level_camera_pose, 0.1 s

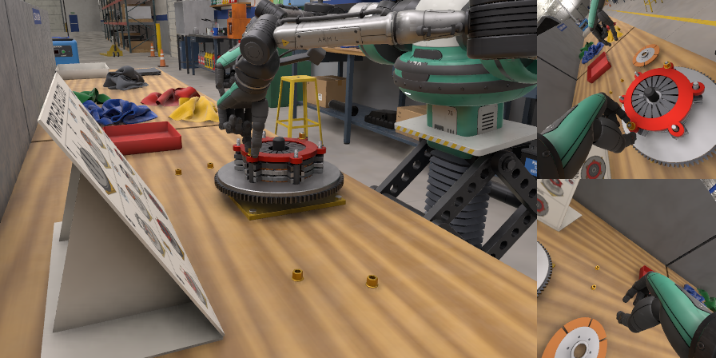R -91 180 1161, 1 100 0, -98 1 -21, 10, tips 15 29 125, 15 64 125, 7 44 75, -10 40 67, -22 39 60. L -34 221 824, 0 100 0, 38 0 -93, 8, tips 15 -30 125, 15 -64 125, 6 -43 74, -10 -41 66, -21 -39 59. Base. Camera 342, 0 32 95, 100 1 0
R477545540501600500402501479010t500500500i500500500m500500500r500500500l500500500 L492555456500600500538500407008t500500500i500500500m500500500r500500500l500500500 B500500500

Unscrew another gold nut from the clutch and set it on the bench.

Rm499500500r499500500 L491555456500600500493500400009
